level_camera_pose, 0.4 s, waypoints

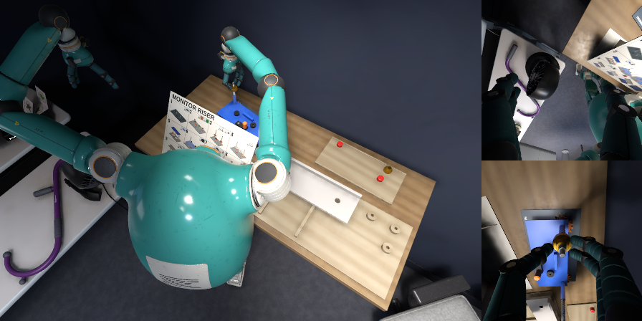R -58 865 956, 0 100 0, 68 0 74, 25, tips 0 -22 146, 12 21 147, -12 20 147. L -535 659 749, 1 100 -1, 99 -1 -14, 126, tips 0 75 145, 12 -74 147, -12 -74 147. Base. Camera 1876, -2 84 54, 100 3 0
R485716489500600500568500574025t500500500i500500500m500500500 L366665437501600499599499486126t500500500i500500500m500500500 B500500500

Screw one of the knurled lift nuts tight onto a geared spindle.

R486716489500600500504500600016t500505499i500496499m500496499
